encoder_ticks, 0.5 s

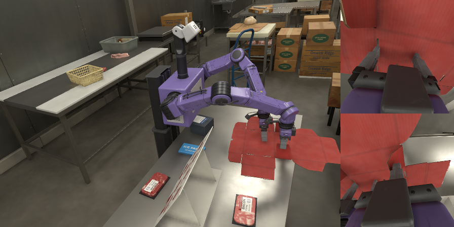R joints 117 5 30 62 -11 -74 44, 622 -130 65, 1 0 -100, 6 -100 0, 0. L joints 119 4 42 88 -42 -58 81, 522 28 16, 11 1 -99, 7 -100 0, 94. Torso joints 676. Base. Camera 570 -1236 883, -40 78 -49, 91 40 -12
3383,2101,2386,2756,1919,1205,2545,0,3404,2091,2524,3055,1568,1394,2973,94,676,0,0,2048

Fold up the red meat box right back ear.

3315,2046,2380,2704,1915,1239,2553,0,3390,2087,2517,3050,1559,1405,2971,94,675,0,0,2048
